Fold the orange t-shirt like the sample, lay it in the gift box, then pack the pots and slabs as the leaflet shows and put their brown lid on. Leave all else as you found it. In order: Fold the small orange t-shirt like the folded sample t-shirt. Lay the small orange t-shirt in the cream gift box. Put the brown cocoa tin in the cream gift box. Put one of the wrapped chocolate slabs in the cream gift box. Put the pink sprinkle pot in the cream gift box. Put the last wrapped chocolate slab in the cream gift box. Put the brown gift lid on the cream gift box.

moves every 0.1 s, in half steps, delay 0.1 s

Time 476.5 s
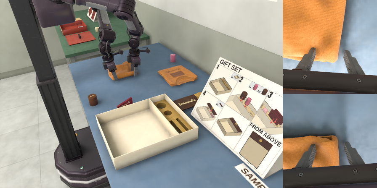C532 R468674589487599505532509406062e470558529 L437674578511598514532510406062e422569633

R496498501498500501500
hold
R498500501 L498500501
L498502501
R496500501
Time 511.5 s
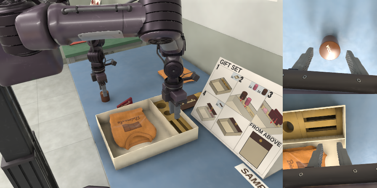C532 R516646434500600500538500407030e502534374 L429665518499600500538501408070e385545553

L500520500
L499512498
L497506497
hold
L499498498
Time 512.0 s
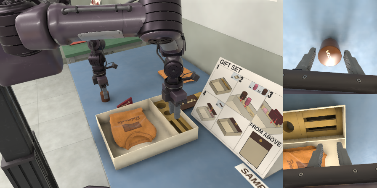C532 R516646434500600500538500407030e502533374 L429669519500600500538500408062e387547553

hold
hold
hold
L498498499502500499495
hold
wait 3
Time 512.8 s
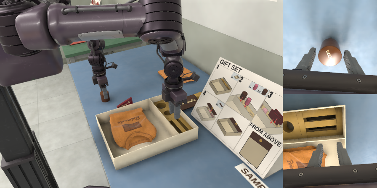C532 R516646434500600500538500407030e502534374 L429669519500600501538501408058e387547553

L499498498500500500495
hold
L499498498500500500495
hold
L499500496500500500495
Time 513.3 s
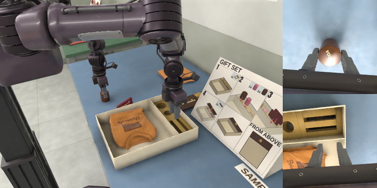C532 R516646434500600500538500407030e502534374 L429669519500600500538500408047e387547553

hold
L499500498500500500495
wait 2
L499490498
L499478498
L501464496
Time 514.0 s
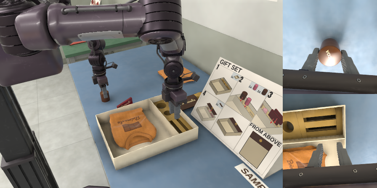C532 R516646434500600500538500407030e502534374 L430668519500600500538500408047e386546553

L505454495500500500504
L512448492500496500500
L521446488500490500500
L533446485501486502500
L545452481501486502500
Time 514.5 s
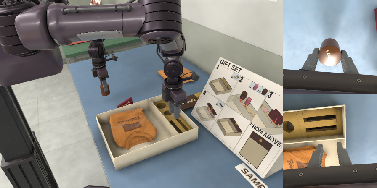C532 R516646434500600500538500407030e502534374 L432657517501600500541500409047e383543554

L548464480500484500500
L550476478500484500500
L549484476500484500500
L551486475500482500500e560500492
L555488474500482500500
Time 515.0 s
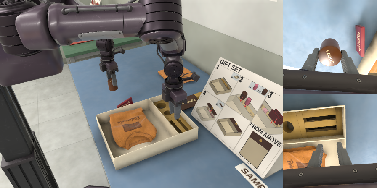C532 R516646434500600500538500407030e502534374 L447648511500600500556500417047e398543552

L556492472500482500500
L558492471500482500500
L556492472502482499500
L558494471501482498500
L558496471499482498500
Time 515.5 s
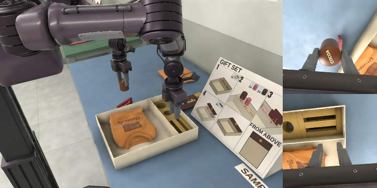C532 R516646434500600500538500407030e502533374 L463646504500600500570501428047e414545547

L556496470500482500500
L556498470500484500500
L556500472500484500500
L558500471500484500500
L558500469499486498500
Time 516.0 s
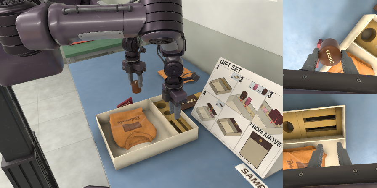C532 R516646434500600500538500407030e502533374 L478646497499600500580501440047e425547540

L556500470501486498500
L556502470502484499500
L554502470500484500500
L551504473499486498500e544504450
L547506476499486498500
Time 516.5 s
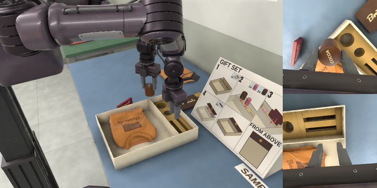C532 R516646433500600500538500407030e502533374 L494647489499600500588501452047e438550528

L538514481499488498500
L529522486500492500500
L518524491500496500500
L513520494499496498500
L505510496
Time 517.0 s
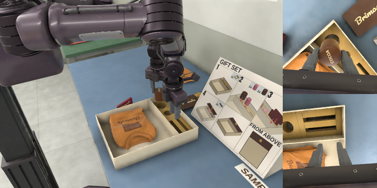C532 R516646433500600500538500407030e502533374 L505652484499600500592500460047e445553516

hold
hold
hold
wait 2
L497498503
L495498504
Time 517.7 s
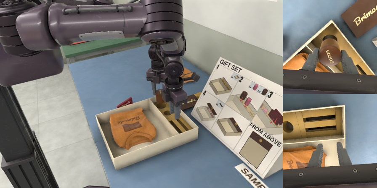C532 R516646433500600500538500407030e502533374 L505653484500600500592500461047e445553516

hold
hold
hold
L498504499
L498508499
